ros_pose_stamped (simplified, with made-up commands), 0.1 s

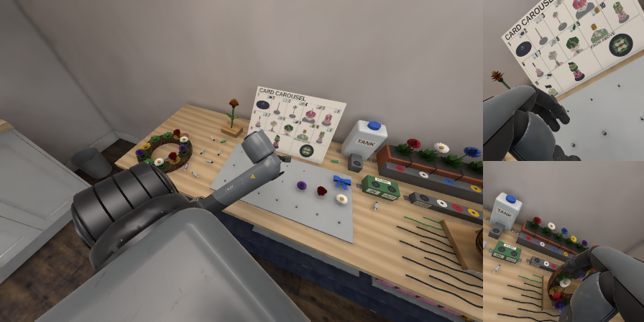R 520 -312 420, 0 0 -100, 100 0 0, 96, tips 17 -13 122, 29 106 123, 6 107 125, -18 107 121. L 449 294 145, -1 1 -100, -81 -59 0, 45, tips 17 -16 123, 26 -78 125, 6 -78 124, -13 -40 67. Base. Head 45 50. Camera 105 55 649, 46 46 -77, 71 -71 0
right_pose: {position: {x: 0.5197, y: -0.3116, z: 0.4196}, orientation: {x: 0.707, y: 0.707, z: 0.000, w: 0.000}}
right_gripper: {position: 0.0960}
right_thumb: {thumb_x: 0.0168, thumb_y: -0.0127, thumb_z: 0.1219}
right_index: {index_x: 0.0291, index_y: 0.1060, index_z: 0.1235}
right_middle: {middle_x: 0.0056, middle_y: 0.1070, middle_z: 0.1246}
right_ring: {ring_x: -0.0180, ring_y: 0.1068, ring_z: 0.1211}
left_pose: {position: {x: 0.4493, y: 0.2941, z: 0.1451}, orientation: {x: -0.891, y: 0.454, z: 0.005, w: 0.001}}
left_gripper: {position: 0.0454}
left_thumb: {thumb_x: 0.0171, thumb_y: -0.0160, thumb_z: 0.1234}
left_index: {index_x: 0.0264, index_y: -0.0780, index_z: 0.1246}
left_middle: {middle_x: 0.0056, middle_y: -0.0778, middle_z: 0.1242}
left_ring: {ring_x: -0.0131, ring_y: -0.0404, ring_z: 0.0667}
base: {forward: 0.0000, left: 0.0000, turn_left: 0.000}
head: {pan: 0.785, tilt: 0.871}

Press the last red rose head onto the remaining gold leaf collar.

right_pose: {position: {x: 0.5198, y: -0.3118, z: 0.4194}, orientation: {x: 0.707, y: 0.707, z: 0.000, w: 0.000}}
left_pose: {position: {x: 0.4766, y: 0.2484, z: 0.1449}, orientation: {x: -0.893, y: 0.451, z: 0.003, w: -0.004}}
left_gripper: {position: 0.0450}
left_thumb: {thumb_x: 0.0170, thumb_y: -0.0163, thumb_z: 0.1234}
left_index: {index_x: 0.0264, index_y: -0.0785, index_z: 0.1245}
left_middle: {middle_x: 0.0056, middle_y: -0.0777, middle_z: 0.1242}
left_ring: {ring_x: -0.0132, ring_y: -0.0404, ring_z: 0.0669}
head: {pan: 0.784, tilt: 0.871}
